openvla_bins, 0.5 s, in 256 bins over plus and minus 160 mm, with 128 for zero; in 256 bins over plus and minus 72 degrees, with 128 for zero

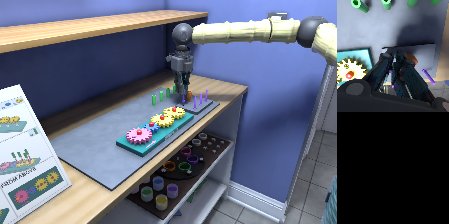R 58 -97 1071, 0 89 45, 85 -24 47, 7. Base. Camera 491, 0 -89 -45

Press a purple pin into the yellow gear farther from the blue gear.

105 125 84 127 158 140 0 128 128 128
